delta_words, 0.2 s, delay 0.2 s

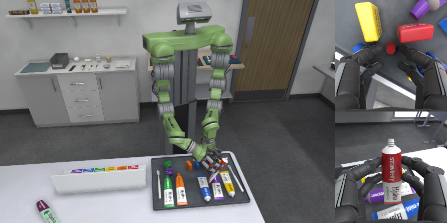R 248 860 829, 85 45 -29, -25 -15 -96, 30, tips 18 -21 146, 18 24 146, -18 27 146, -18 -24 146. L 211 981 980, 0 100 0, -74 0 -67, 28, tips 18 21 147, 18 -22 147, -18 -22 147, -18 21 146. Base. Camera 1005, -1 55 84, 100 1 0

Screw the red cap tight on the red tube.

R right 0 close 15t500511497i500484495m500483495r500516495 L down 4 away 1 tipaway 0 close 14t500492500i500508500m500508500r500492500 B500500500
